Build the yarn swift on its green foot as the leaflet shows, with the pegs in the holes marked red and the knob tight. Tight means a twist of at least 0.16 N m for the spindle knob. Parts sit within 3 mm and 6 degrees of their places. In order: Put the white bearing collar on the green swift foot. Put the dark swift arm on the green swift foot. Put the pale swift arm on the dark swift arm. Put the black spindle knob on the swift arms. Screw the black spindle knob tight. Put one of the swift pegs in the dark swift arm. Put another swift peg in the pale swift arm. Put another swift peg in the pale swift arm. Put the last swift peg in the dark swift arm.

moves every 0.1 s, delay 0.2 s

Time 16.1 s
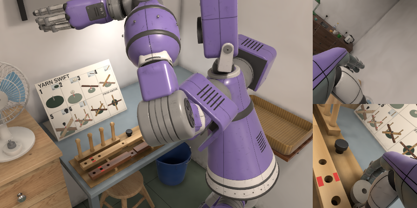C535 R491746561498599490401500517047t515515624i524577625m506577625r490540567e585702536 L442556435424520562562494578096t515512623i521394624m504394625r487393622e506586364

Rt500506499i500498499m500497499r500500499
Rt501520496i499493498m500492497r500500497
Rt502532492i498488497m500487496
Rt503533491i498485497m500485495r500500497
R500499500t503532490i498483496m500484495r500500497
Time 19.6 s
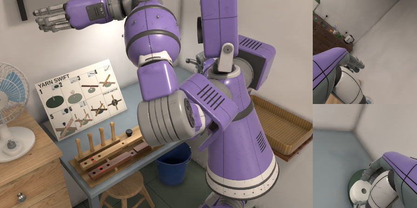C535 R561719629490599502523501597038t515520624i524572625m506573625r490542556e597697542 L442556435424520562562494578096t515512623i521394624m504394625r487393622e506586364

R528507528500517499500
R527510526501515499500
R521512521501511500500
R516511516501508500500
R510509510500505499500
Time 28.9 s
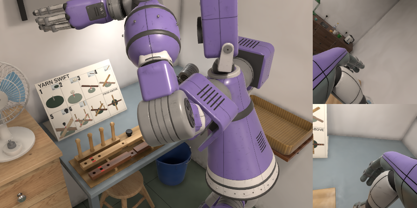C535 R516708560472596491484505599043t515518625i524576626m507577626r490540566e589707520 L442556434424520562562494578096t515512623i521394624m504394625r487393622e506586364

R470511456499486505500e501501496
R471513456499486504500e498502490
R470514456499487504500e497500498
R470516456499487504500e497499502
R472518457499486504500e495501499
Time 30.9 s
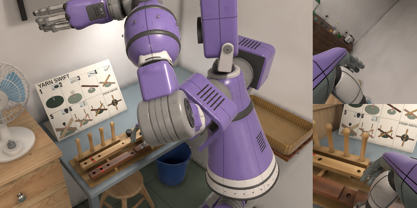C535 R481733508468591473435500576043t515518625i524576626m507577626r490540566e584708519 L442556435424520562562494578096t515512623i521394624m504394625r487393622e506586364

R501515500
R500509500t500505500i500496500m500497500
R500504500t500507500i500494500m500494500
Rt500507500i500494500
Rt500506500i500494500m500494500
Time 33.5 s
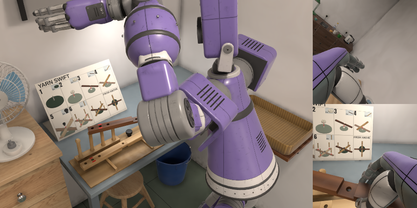C535 R488706527458590491477499597028t515526624i524569626m507569625r490543556e574706523 L442556435424520562562494578096t515512623i521394624m504394625r487393622e506586364

R520488540501520500500e499498508
R521491540500520500500e500500500
R522493540500519501500e499503491
R524496540500520500500e499504488
R525498539501520500500e499503491
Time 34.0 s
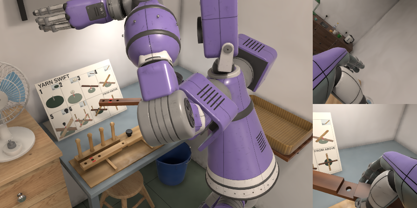C535 R496699546457590505508499600028t515526624i524569626m507569625r490543555e572705525 L442556435424520562562494578096t515512623i521394624m504394625r487393622e506586364

R525499539501520500500e498502492
R525501539501519500500e499501497
R526502539501520500500e501499503
R527504538501520500500e503499508
R527505537501519500500e503499509
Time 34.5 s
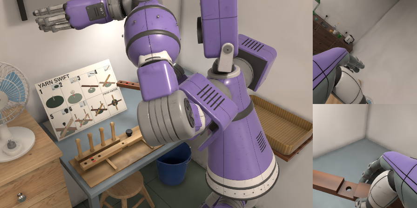C535 R510698568461590520545499589028t515526624i524569626m507569625r490543555e571706521 L442556435424520562562494578096t515512623i521394624m504394625r487393622e506586364

R528506537501519500500e502499509
R528506536501520501500e502498509
R529508535501520501500e502497509
R530509535501520500500e502497510
R530510533501519500500e501497510
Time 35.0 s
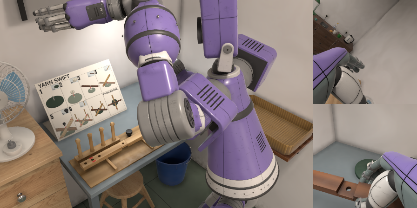C535 R525700588470589533573499569028t515526624i524569626m507569625r490543555e572705526 L442556435424520562562494578096t515512623i521394624m504394625r487393622e506586364

R530511533501519500500e500497510
R530512532501519500500e499496511
R531514531500519500500e499495511
R531516530500520501500e499495512
R531517528501519501500
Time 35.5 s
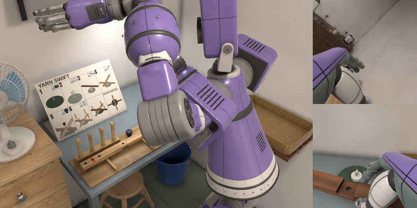C535 R539705604481589542590499543028t515526624i524569626m507569625r490543555e573703531 L442556435424520562562494578096t515512623i521394624m504394625r487393622e506586364

R531519527501518500500
R529522525501516500500m499488496e491495506
R525524521501514500500e490496504
R518523514500510500500
R514520510500506500500
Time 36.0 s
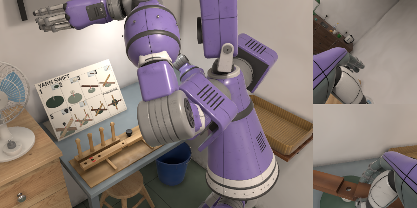C535 R558716621496589546600500508028t515526624i524569626m507569625r490543555e571700537 L442556435424520562562494578096t515512623i521394624m504394625r487393622e506586364

R508514506501503500500
R505509503
R501504500
hold
hold
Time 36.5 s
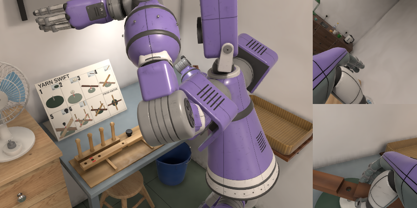C535 R564725626501589546600500497028t515526624i524569626m506569625r490543555e570699538 L442556435424520562562494578096t515512623i521394624m504394625r487393622e506586364

hold
hold
R500501500501500500500
R500503500503500500500
R501505499503500500500
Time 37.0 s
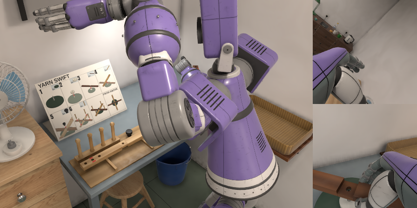C535 R564726626501589546600500497028t515526624i524569626m506569625r490543555e570700538 L442556435424520562562494578096t515512623i521394624m504394625r487393622e506586364

R501507499503500500500
R501509500
R500509500
R500507500
R500505500
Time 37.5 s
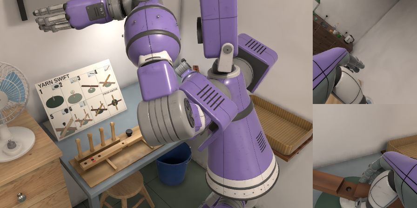C535 R565729626501587550600500497028t515526624i524569626m506569625r490543555e571701536 L442556435424520562562494578096t515512623i521394624m504394625r487393622e506586364

R500503499
R500502499
hold
R500501500
hold
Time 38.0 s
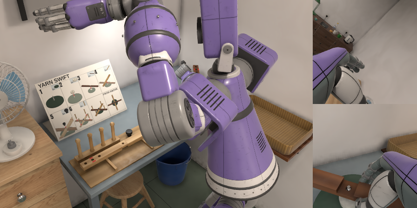C535 R565731626501586550600500497028t515526624i524569626m506569625r490543555e571701535 L442556435424520562562494578096t515512623i521394624m504394625r487393622e506586364

hold
hold
R500501500
R500504500
R500508500
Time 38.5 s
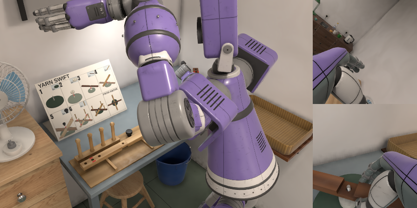C535 R565732626501587550600500497028t515526624i524569626m506569625r490543555e571701535 L442556435424520562562494578096t515512623i521394624m504394625r487393622e506586364

R500509500
R500507500
R500504500t503520494i498489497m500491498
R500502500t501507498i499496499m500497499
R500500500500501500500t500499500i500501500m500501500
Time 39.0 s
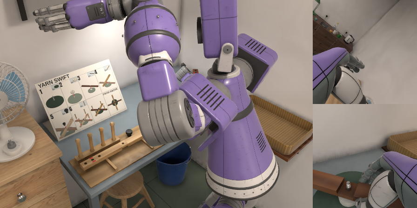C535 R565735626501587550600500497028t515526624i524569626m506569625r490543555e571701535 L442556435424520562562494578096t515512623i521394624m504394625r487393622e506586364

Rt500499500m500501500
Rt500499500i500502500m500502500
Rt500498500i500502500m500502500
Rt500494500i500505500m500505500r500499502
Rt500493500i500505500m500506500r500499505
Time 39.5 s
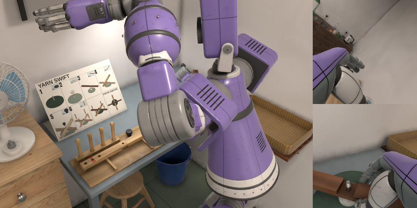C535 R565736626502587550600500496033t515523624i524571626m507571625r490543555e570701535 L442556435424520562562494578096t515512623i521394624m504394625r487393622e506586364

Rt500496500m500503500r500497506
Rr500498506
Rr500499505
R500497500r500500504
R499493499500499500500
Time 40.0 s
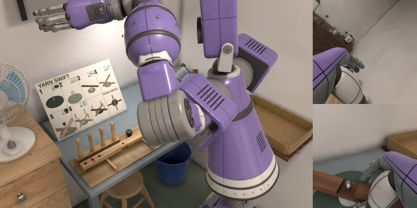C535 R565736626502587550600500496044t515517624i524577626m507577625r490540562e570701535 L442556435424520562562494578096t515512623i521394624m504394625r487393622e506586364

R497486497500498500500
R495480494500497500500
R491474490500494500500
R487473485500490500500
R482475479500486500500
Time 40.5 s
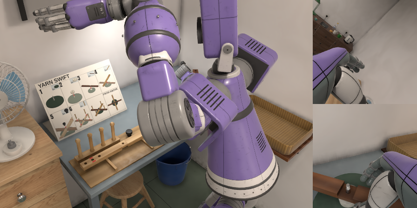C535 R564730625500587550600500499044t515517624i524577626m507576625r490540566e571701534 L442556435424520562562494578096t515512623i521394624m504394625r487393622e506586364

R479479475500483500500e511508483
R476485473500482500500e513508482
R475489472500481500500
R473493470500480500500
R474495470500480500500
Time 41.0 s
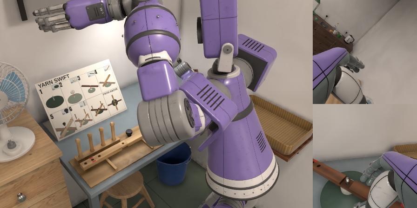C535 R554719614488586549597500523044t515517624i524577626m507576625r490540566e575705527 L442556434424520562562494578096t515512623i521394624m504394625r487393622e506586364

R473496470500480500500
R473497471500480500500e513504485
R473498470500480500500e517502490
R473499470500479500500e524500500
R473500470499480500500e527498509
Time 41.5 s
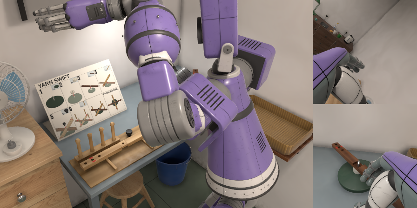C535 R539716598472586542583500556044t515517624i524577626m507576625r490540566e580708516 L442556435424520562562494578096t515512623i521394624m504394625r487393622e506586364

R473502470499480500500e523498509
R473502471499480501500e515499502
R473502471500480501500e510500497
R473501471500480500500e507500497
R473502471500480500500e505499498
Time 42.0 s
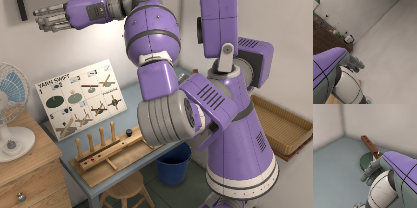C535 R525716582459587529558500581044t515517624i524577626m507576625r490540566e591708517 L442556435424520562562494578096t515512623i521394624m504394625r487393622e506586364

R472503471499479500500e504499500
R472504470499479500500e503499501
R472504471500480500500e502500502
R472504470500480501500e500499503
R472505470500480501500e499499505
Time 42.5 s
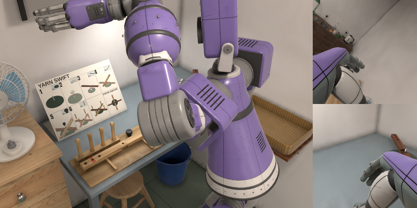C535 R510717567452587513526500597044t515517624i524577626m507576625r490540566e593708517 L442556435424520562562494578096t515512623i521394624m504394625r487393622e506586364

R472505471499480501500
R471506471499479500500
R472506472500480500500
R472507471500480500500
R472507471500480501500
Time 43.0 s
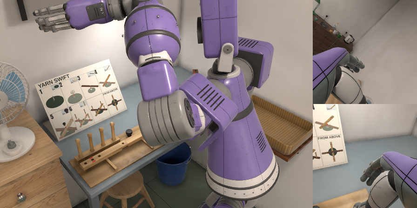C535 R495720551451587495490500600044t515517624i524577626m507576625r490540566e592707519 L442556435424520562562494578096t515512623i521394624m504394625r487393622e506586364

R472508472499480501500e489498512
R471509471499480500500e486497513
R472510472500481500500
R473511473500483500500
R477513476500486500500
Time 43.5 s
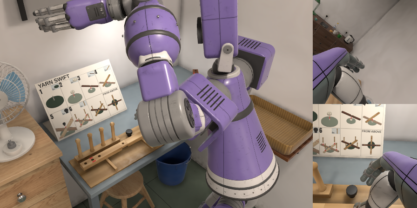C535 R481724535456587478456500590044t515517624i524577626m507576625r490540566e586707523 L442556435424520562562494578096t515512623i521394624m504394625r487393622e506586364

R481511480500489501500
R487509486499493501500
R492506491499496500500
R496503496
R498501499
